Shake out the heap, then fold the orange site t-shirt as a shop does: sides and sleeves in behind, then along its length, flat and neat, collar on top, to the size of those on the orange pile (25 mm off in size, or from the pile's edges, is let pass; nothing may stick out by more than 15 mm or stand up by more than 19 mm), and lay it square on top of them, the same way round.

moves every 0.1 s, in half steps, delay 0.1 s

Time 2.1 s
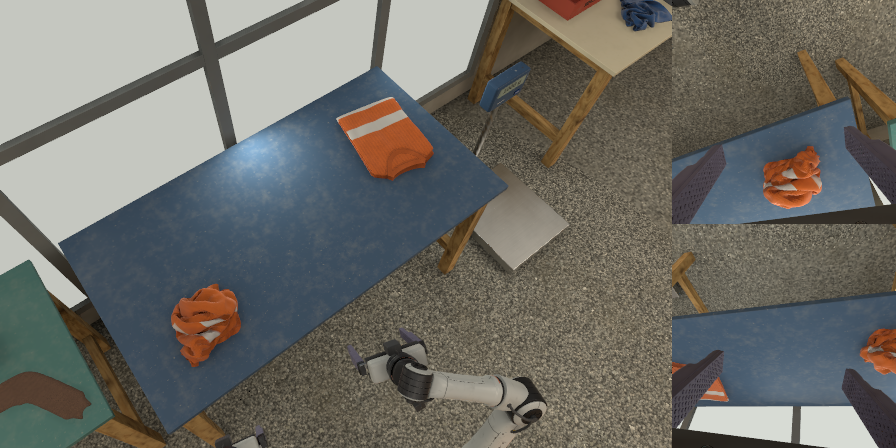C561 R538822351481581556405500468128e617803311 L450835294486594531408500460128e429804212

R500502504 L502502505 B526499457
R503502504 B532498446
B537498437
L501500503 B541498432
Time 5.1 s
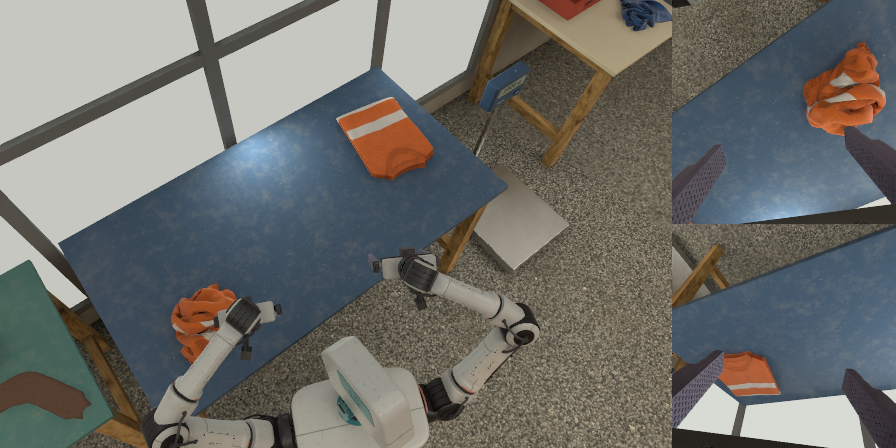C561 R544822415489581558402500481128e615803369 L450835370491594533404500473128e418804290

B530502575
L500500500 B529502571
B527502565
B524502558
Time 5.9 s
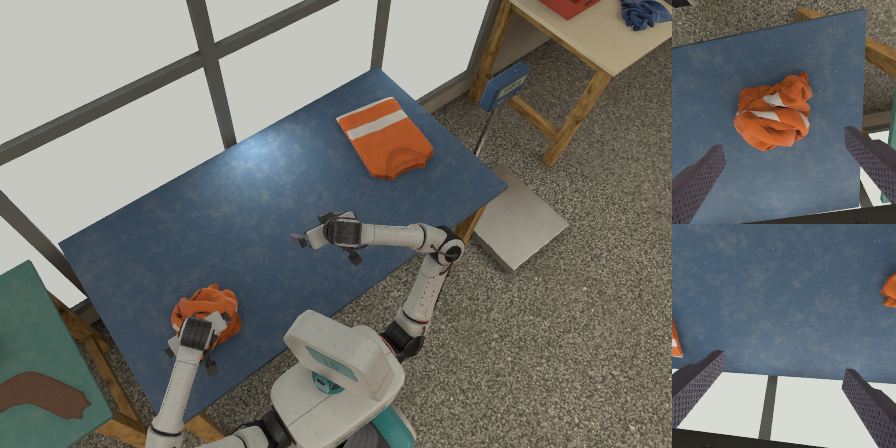C561 R492822432469581550415500447128e577803413 L421836356479594527420500440128e420804271

L502500501 B504500508
R503498499 B510500501
B523500499
L497502505 B533500500
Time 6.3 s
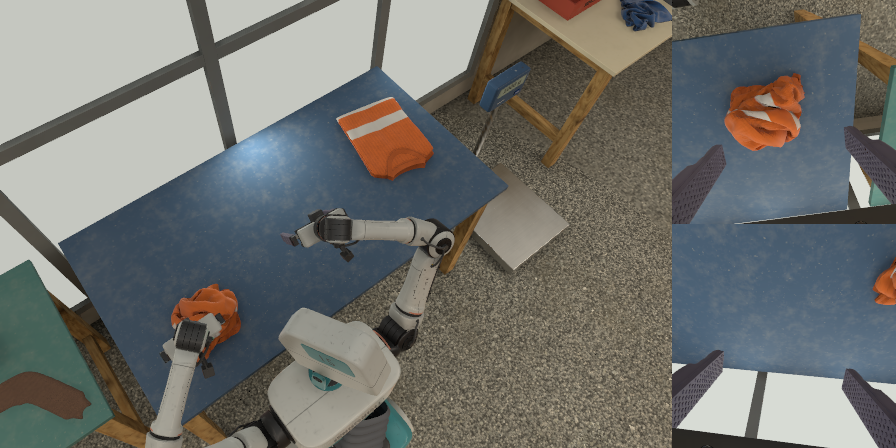C561 R488822434467581549417500445128e573803417 L418835356478594527422500438128e417804274

B531500500
B518500500
hold
hold
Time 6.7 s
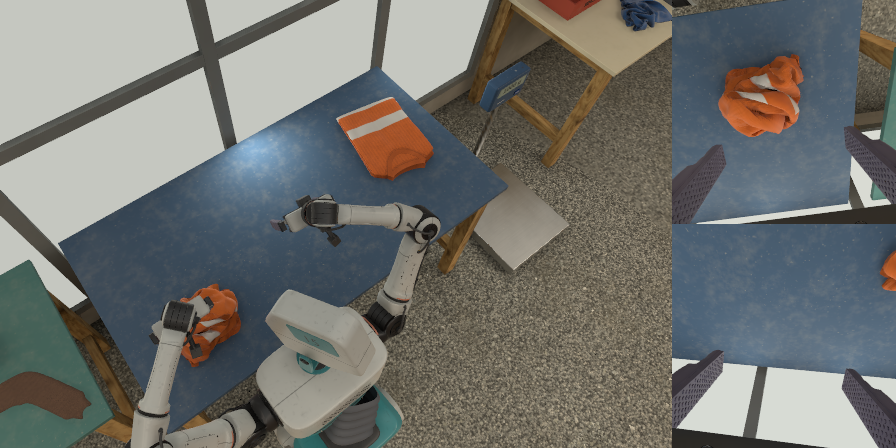C561 R481822444468581549417500445128e568803425 L411836366479594526422500438128e412804281

hold
hold
hold
hold
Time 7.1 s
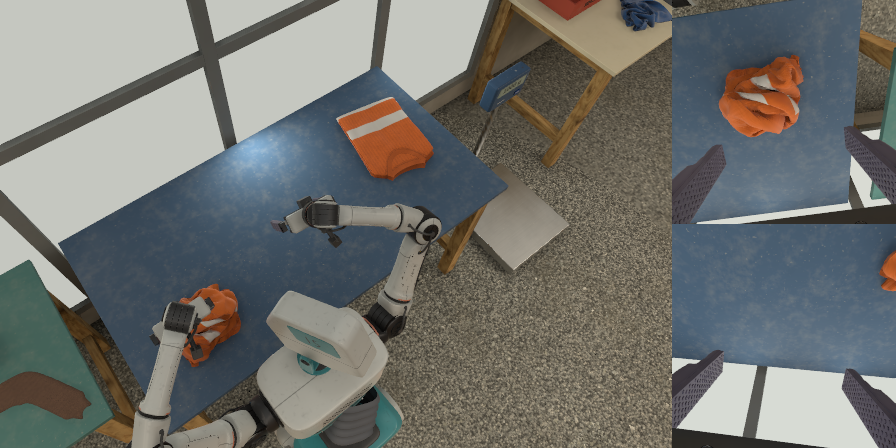C561 R481822443468581549417500445128e568803424 L412836365479594526422500438128e412804280

R494508499497506501500 L498504499499494497500
R486518497492512502496 L495506497500488496500
R480524495489514503500 L493508496499484493500
R479524497489514503493 L493510496500484491496
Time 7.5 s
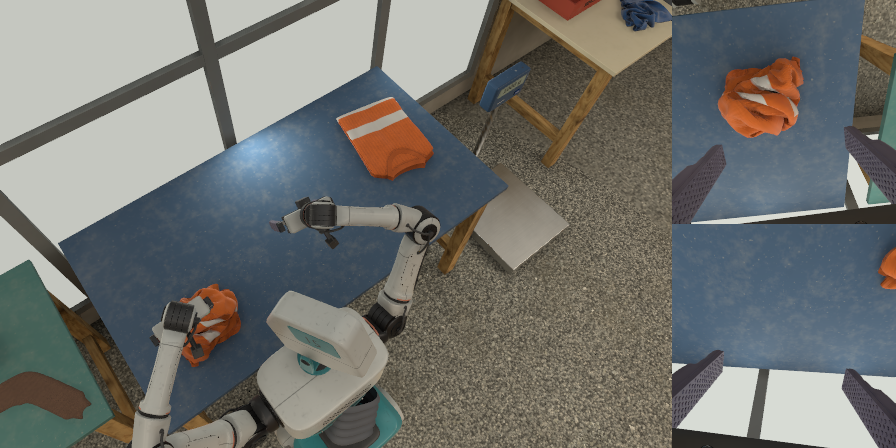C561 R480825442470582548413497450128e565803424 L411836364479595525425501433128e412804280

R479526497489516503500 L493510496500482491500
R476528493489518503497 L493510496500480491494
R475530495488520505500 L492510493500480491500
R472532496486520504496 L492512493500478491500
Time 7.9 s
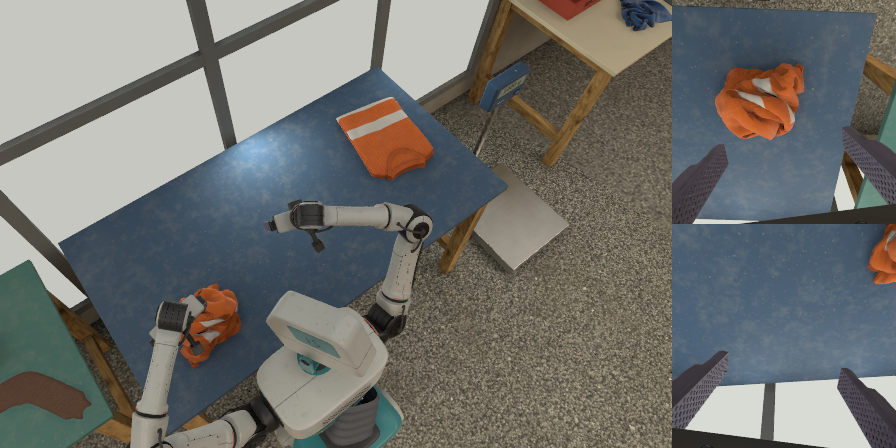C561 R474831441474586544408491462118e560802425 L409839364483596523436506423122e412805280

R471534495485520506500 L491512495500476488500
R470536492485522506497 L491512495500476488496
R470536492484524505500e470496497 L491514495500476488500
R467536493484524505496 L490514494500474488497
